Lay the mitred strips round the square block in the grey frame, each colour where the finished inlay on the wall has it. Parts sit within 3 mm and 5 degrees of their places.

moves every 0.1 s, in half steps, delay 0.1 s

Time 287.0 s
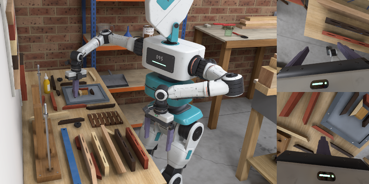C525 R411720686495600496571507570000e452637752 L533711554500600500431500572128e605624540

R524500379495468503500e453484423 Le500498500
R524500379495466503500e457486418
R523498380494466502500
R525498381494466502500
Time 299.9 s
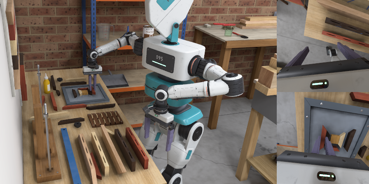C525 R429734746500600500406500467018e494644778 L533711554500600500431500572128e605624540

R511500502
R523500506
R524508508
R517516508500498500516
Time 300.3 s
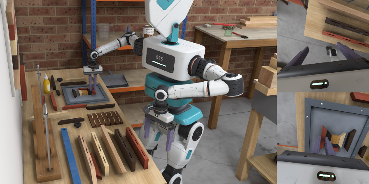C525 R431734747499600500406499467018e496644779 L533711554500600500431500572128e605624540

R509516503
R503508501
hold
hold
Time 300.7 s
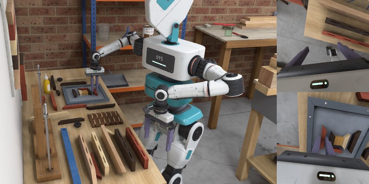C525 R434737748499600500406499466018e498644779 L533711554500600500431500572128e605624540

hold
hold
hold
R500488500
R499474498500502500500e508500502
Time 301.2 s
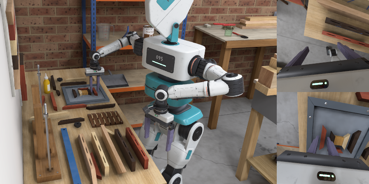C525 R434736748499600500406499466034e498644779 L533711554500600500431500572128e605624540

R496458491500508500500e502502499
R490446478499518498500e494502499
R478446452499540498500
R467454426500560500495
